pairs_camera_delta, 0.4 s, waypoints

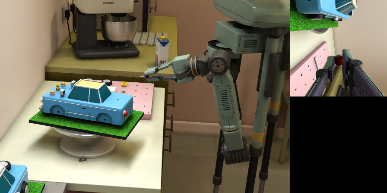R 21 -75 1689, -92 16 37, -27 -92 -28, 13. Base. Camera 1662, 5 -92 -38

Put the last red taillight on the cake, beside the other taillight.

position x=+2 y=+76 z=-64 rotation rx=+4.1 ry=-5.4 rz=+11.6 grip=-13 | base forward=+0 left=+0 turn_left=+0.0
